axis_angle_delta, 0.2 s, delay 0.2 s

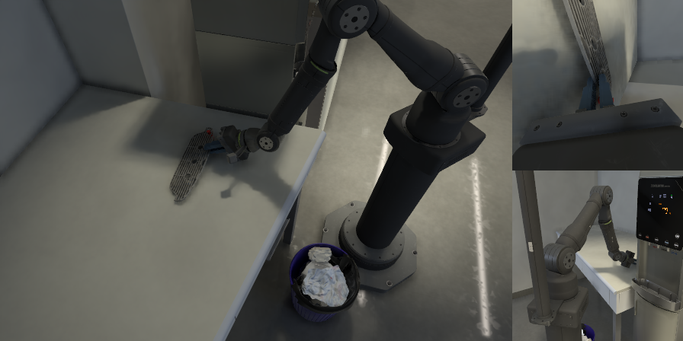R 625 -321 25, 64 -61 -48, 35 -33 88, 9. Camera 864 397 879, -30 -53 -79, -87 50 0

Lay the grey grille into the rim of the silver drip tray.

position: -0.3 0.1 1.7; rotation: -0.67 -0.74 0.03 4.6; gripper: 0.6
